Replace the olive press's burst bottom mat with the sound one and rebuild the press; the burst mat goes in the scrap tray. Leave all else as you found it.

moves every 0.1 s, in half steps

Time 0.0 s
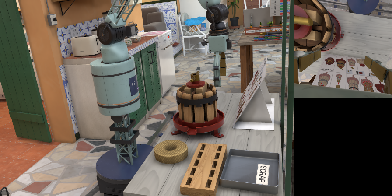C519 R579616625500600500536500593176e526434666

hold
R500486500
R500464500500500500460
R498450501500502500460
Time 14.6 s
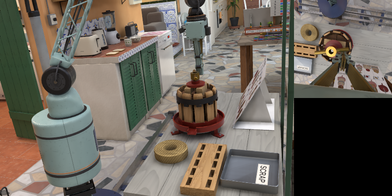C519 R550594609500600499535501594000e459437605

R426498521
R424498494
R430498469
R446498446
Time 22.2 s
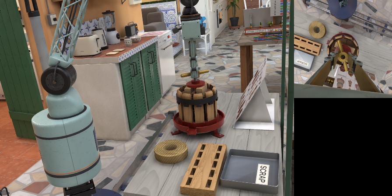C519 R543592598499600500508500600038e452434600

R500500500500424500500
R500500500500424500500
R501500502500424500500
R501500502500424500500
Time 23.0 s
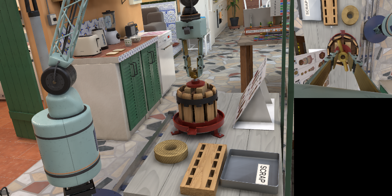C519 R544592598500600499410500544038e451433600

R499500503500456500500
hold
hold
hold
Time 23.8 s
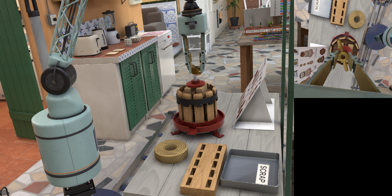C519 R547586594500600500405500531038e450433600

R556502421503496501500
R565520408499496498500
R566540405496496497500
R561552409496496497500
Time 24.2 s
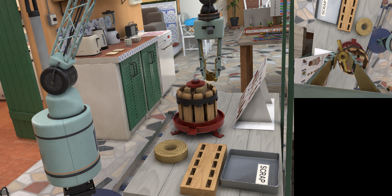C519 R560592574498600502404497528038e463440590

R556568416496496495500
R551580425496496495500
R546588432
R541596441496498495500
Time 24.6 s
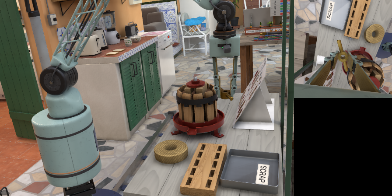C519 R572611558498600501403498525038e480453580

R534604451496498495500
R528610460496498497500
R521614470
R516614477
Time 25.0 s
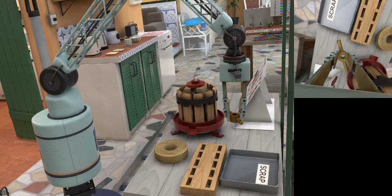C519 R578636550498600501403498524038e495468572

R508610485497498495500
R504598494
R502576499498500496500
R501554502
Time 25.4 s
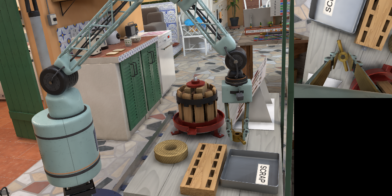C519 R579656548499600500403499523038e505480568

R499536503
R501526502
R498512501
hold
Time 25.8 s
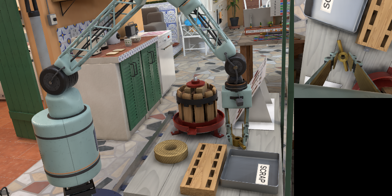C519 R579661548500600500403500523038e508484568

hold
R500498500
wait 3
R500500500500500500513
hold
R500502500
hold
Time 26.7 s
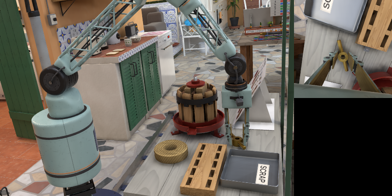C519 R579661548500600500403500523050e508484568

hold
hold
hold
hold
R500488500
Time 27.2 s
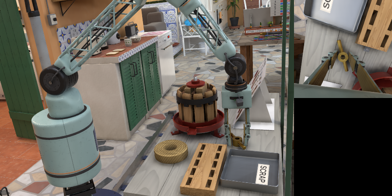C519 R579661548500600500403500523051e508484568

R500464500
R498436501500500500507
R497408504
R497390508
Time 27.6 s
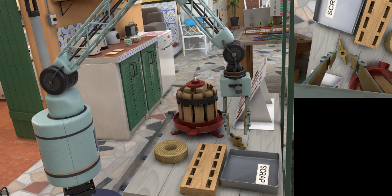C519 R578645549501600500403501523058e502476570

R493384512501502502500
R487386519
R480388527501502502500
R475390536
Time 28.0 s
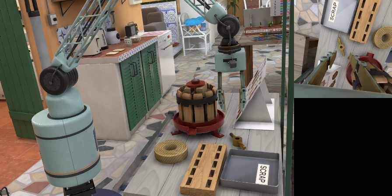C519 R575619554501600499403502525058e488460575

R469396543502504504500
R466404554502504504500
R459410563502504504500
R452420571502506504500
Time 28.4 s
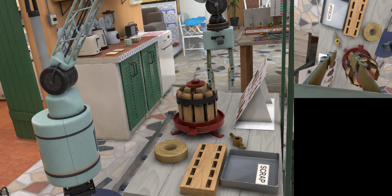C519 R566598566502600499404502528058e472447584

R448432577502506504500
R442442583503506505500
R438452589503506505500
R440464588502506504500
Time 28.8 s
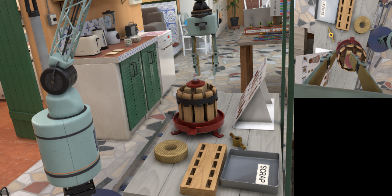C519 R553586585502600499405502532058e456436594

R445480581502506504500
R454492568504506505500
R467502548504504505500
R480506529
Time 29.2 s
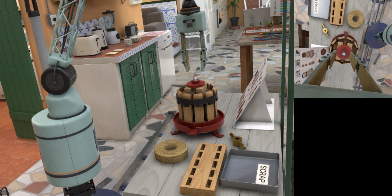C519 R544585598501600499407502536058e447432600

R493504512
hold
hold
hold
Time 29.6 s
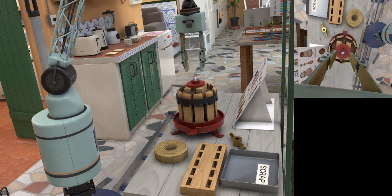C519 R544585598500600500407500536058e447432601

R498524501
R498548501
R500558500
R500552500
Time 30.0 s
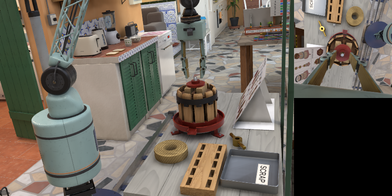C519 R543595598499600500407499536058e453434600

R500538500
R498528501
R498514501
hold
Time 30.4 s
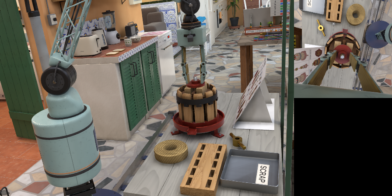C519 R543600598499600500407500536058e456436600

hold
R500500500500502500469
hold
hold
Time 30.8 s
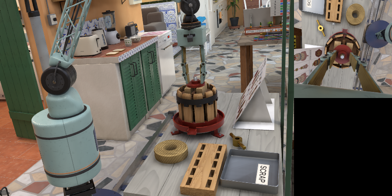C519 R543600598499600500407500536055e456436600

hold
hold
R498500501
hold
hold
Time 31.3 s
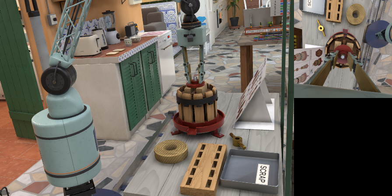C519 R544600598500600500407500536039e456436600

R498472501
R498446501
R498436501
R504448498
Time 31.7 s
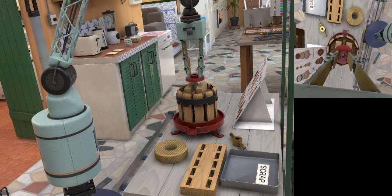C519 R544592598500600500407500536039e451433600

R518454487
R540462472
R569468454
R590472442
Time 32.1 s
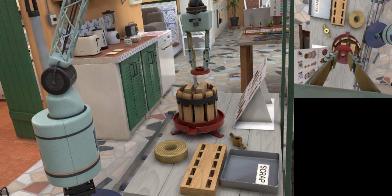C519 R552583593499600500407499536039e454435598

R599492438
R601516437
R593540439
R585560445
